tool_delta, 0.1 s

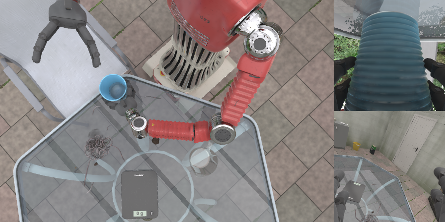R -267 622 186, -2 11 -99, -91 -42 -3, 126, tips 18 -74 147, 18 74 147, -18 74 147, -18 -74 147. L -239 1087 182, -52 44 73, -81 0 -58, 96, tips 18 57 147, 18 -55 147, -18 -61 147, -18 60 147. Camera 1164, -1 100 8, 100 1 0

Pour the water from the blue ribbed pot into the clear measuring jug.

R500500500 L500500500500500500498t500501500i500501500m500501500r500499500
